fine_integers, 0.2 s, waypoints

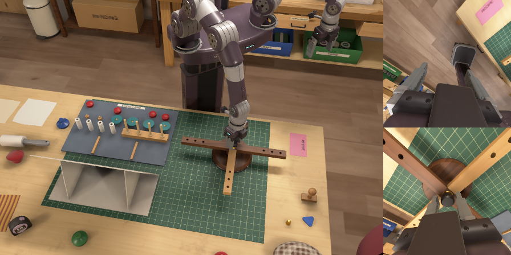R 441 -144 104, -1 0 -100, 34 -94 0, 42. L 285 345 313, 0 0 -100, 0 -100 0, 94. Base. Camera 1168 -665 1311, -57 25 -78, 42 91 -1
44054,-14402,10381,30924,5434,-122,4211,28531,34516,31298,31412,-2,-33,9400,0,0,0

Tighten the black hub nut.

44030,-14402,10347,28679,12757,-139,4211,28562,34460,31305,31417,-2,-17,9400,51,35,5
